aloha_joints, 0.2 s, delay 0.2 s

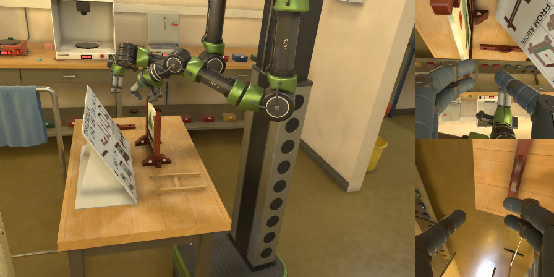R joints 8 -6 109 -61 -83 -97, 450 -418 203, 16 -39 -91, 3 92 -39, 43, tips 0 -31 145, 12 29 146, -12 30 146. L joints -37 -11 121 4 -53 -137, 387 -109 261, -1 -63 -78, 99 -11 8, 22, tips 0 20 145, 12 -19 146, -12 -19 146. Torso joints 779. Base. Camera 704 1096 721, -39 -81 -45, -91 40 8
[-0.651, -0.193, 2.120, 0.074, -0.934, -2.388, 0.17, 0.000, 0.020, 0.145, 0.012, -0.019, 0.146, -0.012, -0.019, 0.146, 0.135, -0.111, 1.894, -1.062, -1.450, -1.695, 0.34, 0.000, -0.031, 0.145, 0.012, 0.029, 0.146, -0.012, 0.030, 0.146, 0.779, 0.000, 0.000, 0.000]

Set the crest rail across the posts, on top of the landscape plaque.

[-0.553, -0.140, 2.173, 0.067, -0.808, -2.571, 0.17, 0.000, 0.021, 0.144, 0.012, -0.018, 0.146, -0.012, -0.019, 0.146, 0.260, 0.029, 1.614, -0.772, -1.477, -1.685, 0.34, 0.000, -0.031, 0.145, 0.012, 0.029, 0.146, -0.012, 0.030, 0.146, 0.779, 0.000, 0.000, 0.000]
